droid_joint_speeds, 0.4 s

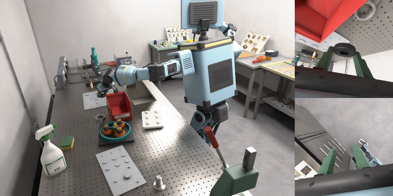R joints 130 54 -78 118 -69 109 112, 367 -250 365, 19 -1 -98, -69 -72 -12, 41. L joints 85 124 -84 91 -64 46 -26, 229 770 182, 59 16 -79, -25 97 0, 48. Torso joints 494. Base. Camera -1103 1192 833, 76 -45 -46, -53 -84 -5

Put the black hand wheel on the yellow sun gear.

[-0.01, 0.00, -0.01, 0.00, 0.00, 0.00, 0.00, 0.62, 0.34, 0.40, -0.23, -0.12, 0.22, 0.33, -0.67, 0.64, 0.002, 0.000, 0.000, 0.000]
